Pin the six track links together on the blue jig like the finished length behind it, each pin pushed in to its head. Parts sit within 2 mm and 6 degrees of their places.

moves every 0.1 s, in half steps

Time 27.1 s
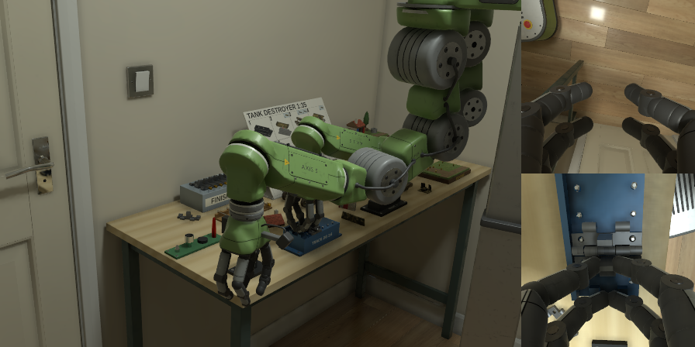C519 R530653577498600508572507431006t518488646i518510646m482505645r482495645e604604597 L495636466500600500444500417029t518522646i518477647m482478646r482522646e558592505

R503500500
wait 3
Rt500509497i500487495m500489495r500511495
R503498500t500499500i500499500m500499500r500501500
Ri500501500m500501500r500499500
R501498502t500499500i500501500m500501500r500499500
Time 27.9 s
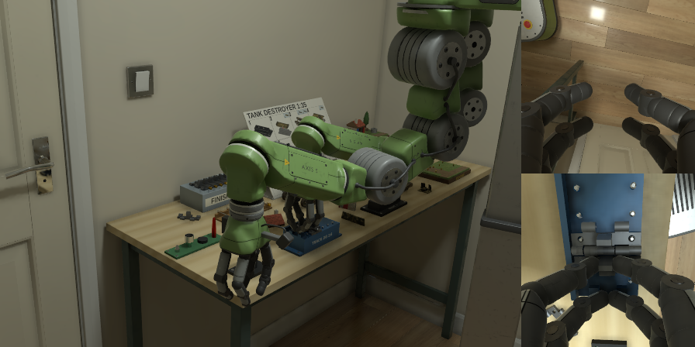C519 R531653577498600508572507431009t518486647i518511647m482507646r482493646e604604597 L495636466500600500444500417029t518522646i518477647m482478646r482522646e558592505

Rt500499499i500502499m500502499r500498499
R501490502t500498499i500502499m500502499r500498499
R504466502t500492500i500510500m500512501r500488501
R503442508500502500500t500491500m500513501r500487501
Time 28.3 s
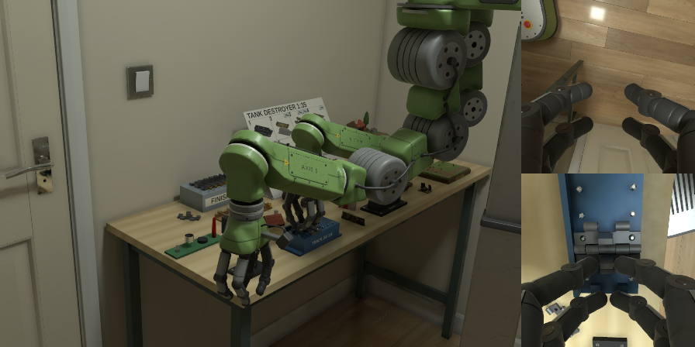C519 R531650577498600508572507431017t518482646i518515646m482511645r482489645e603603597 L494636466500600500444500417029t518522646i518477647m482478646r482522646e558592505

R507432535500512500500t500495500m500511501r500489501
R513436569500524500500t500499500
R517460600499534498500
R519486622499542498500
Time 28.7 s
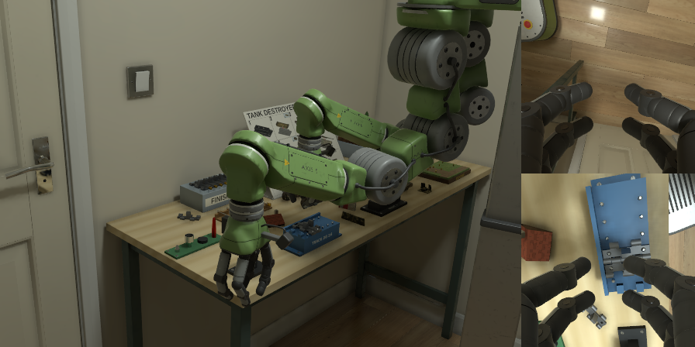C519 R532638590499600507560507420029t518477646i518522647m482521646r482479646e605598600 L495636466500600500444500417029t518522646i518477647m482478646r482522646e558592505

R524498631499546498500m500501500r500499500
R526500632500546500500e527490528 Le500502500
R531500631500544500500e524488524 Le500504500
R535500630500544500500e516496523
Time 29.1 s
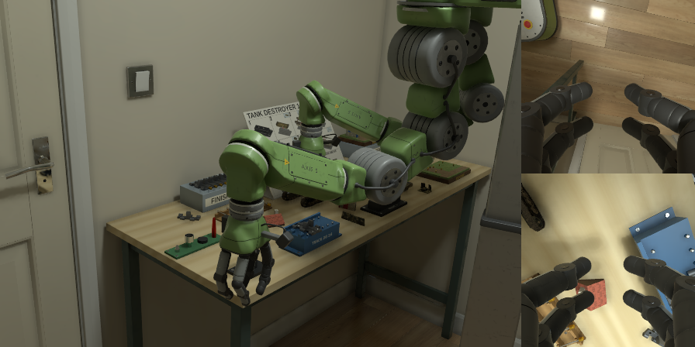C519 R538638617501600505531505405029t518477646i518522647m482522646r482478646e611596607 L494635466500600500444500417029t518522646i518477647m482478646r482522646e558592505

R538500627500544500500e512502521
R541500628500544500500e506502524
R550500626500544500500e506502524
R557502623498546501500e508502524
